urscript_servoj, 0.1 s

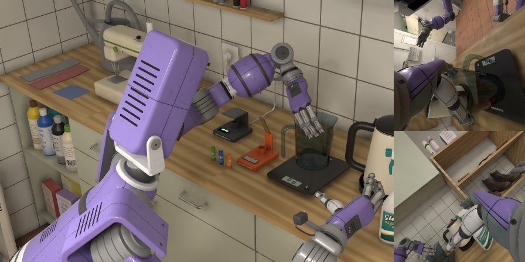R joints 70 32 -12 113 -96 43 -128, 555 -63 288, 1 100 -6, 95 1 30, 96, tips 15 -12 123, 21 106 124, 4 106 125, -13 107 122. L joints 107 64 -42 58 108 -97 -112, 568 447 166, 55 -4 -83, 15 99 6, 96, tips 17 18 119, 21 -112 120, 4 -110 122, -12 -108 122. Torso joints 337. Camera 288 -1173 1060, -3 87 -48, 100 1 -6
servoj([1.2272, 0.5598, -0.2111, 1.9666, -1.6827, 0.7560, -2.2269]) # right
rq_move(0) # right
set_thumb([0.015, -0.012, 0.123]) # right
set_index([0.021, 0.106, 0.124]) # right
set_middle([0.004, 0.106, 0.125]) # right
set_ring([-0.013, 0.107, 0.122]) # right
servoj([1.8747, 1.1170, -0.7254, 1.0205, 1.8918, -1.6944, -1.9602]) # left
rq_move(0) # left
set_thumb([0.017, 0.018, 0.119]) # left
set_index([0.021, -0.112, 0.120]) # left
set_middle([0.004, -0.110, 0.122]) # left
set_ring([-0.012, -0.108, 0.122]) # left
set_torso([0.337])

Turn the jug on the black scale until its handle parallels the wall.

servoj([1.8754, 1.1196, -0.7264, 1.0283, 1.8882, -1.6899, -1.9481]) # left
set_thumb([0.013, 0.013, 0.120]) # left
set_index([0.020, -0.104, 0.123]) # left
set_middle([0.004, -0.108, 0.123]) # left
set_ring([-0.012, -0.105, 0.122]) # left
